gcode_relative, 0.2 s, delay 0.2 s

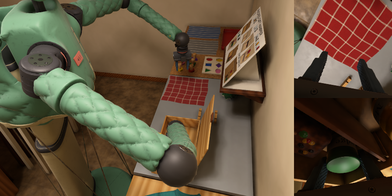R 470 -210 50, -39 -27 -88, 57 -82 0, 57. L 677 390 214, 0 -1 -100, 100 1 0, 59. Base. Camera 451 -941 1129, -2 76 -65, 99 -6 -10

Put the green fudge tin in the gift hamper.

T1 G91 G1 X-0.1 Y0.0 Z0.0 A0.0 B-0.4 C0.0 S72.4
